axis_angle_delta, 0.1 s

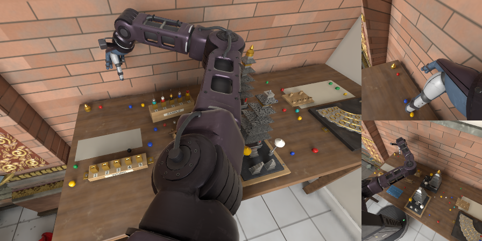R 439 -526 997, 13 18 -98, 83 -56 1, 81, tips 12 -10 103, 20 87 105, 5 89 105, -8 34 55, -18 33 50. Base. Head -75 49. Camera 70 -79 1329, 17 -63 -75, -97 -26 0

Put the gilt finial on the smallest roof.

position: 1.3 0.2 -0.9; rotation: -0.47 0.56 0.69 1.5; gripper: 6.2; thumb: 0.0 1.6 0.1; index: 0.0 -1.1 0.0; middle: 0.0 -1.3 0.0; ring: 0.0 0.0 0.0; little: 0.0 0.0 0.0
base: 0.0 0.0 0.0
